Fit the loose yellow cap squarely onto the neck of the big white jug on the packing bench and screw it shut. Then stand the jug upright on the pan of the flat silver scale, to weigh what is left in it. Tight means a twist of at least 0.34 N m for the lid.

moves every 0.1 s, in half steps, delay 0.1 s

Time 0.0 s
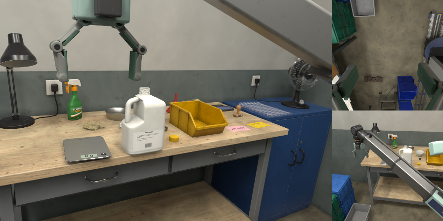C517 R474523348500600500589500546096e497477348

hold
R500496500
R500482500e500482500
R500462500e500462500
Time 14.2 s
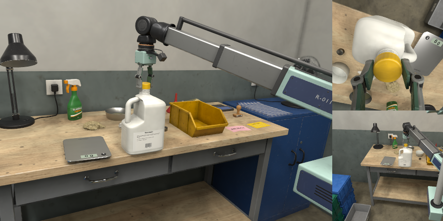C517 R480555514500600500433500425046e502504503

hold
R500502500
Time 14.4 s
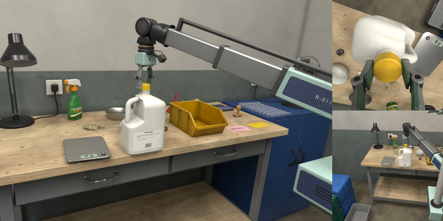C517 R480556514500600500433500425046e502505503

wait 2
R500508500
R500514500
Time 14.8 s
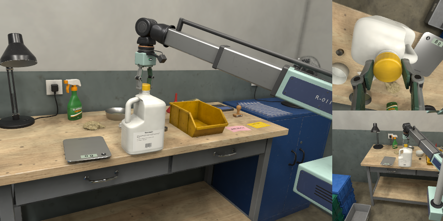C517 R480556514500600500433500425046e502506503

R500518500
R500518500500506500500
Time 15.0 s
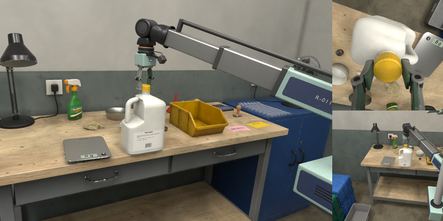C517 R480557514500600500433500425046e502506503

R500514500500528500500
R500514500500556500500
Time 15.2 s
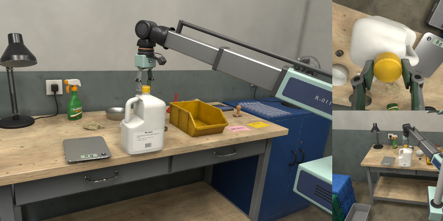C517 R480558514500600500431500428046e501508503

R500516500500594500500
R500516500500622500500
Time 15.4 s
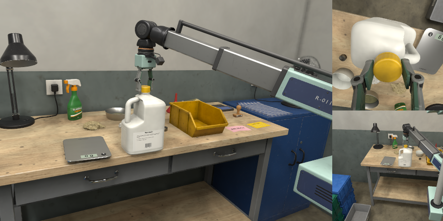C517 R480558514500600500418500443046e501508503

R500516500500642500500
R500516500500650500500
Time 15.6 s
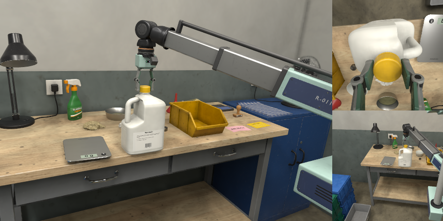C517 R480558514500600500403500475046e501508503

R502516499500654500500
R502516499500654500500
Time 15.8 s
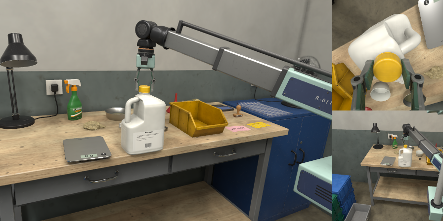C517 R480558514500600500401500515046e502508503

R502516499500654500500
R502516499500654500500
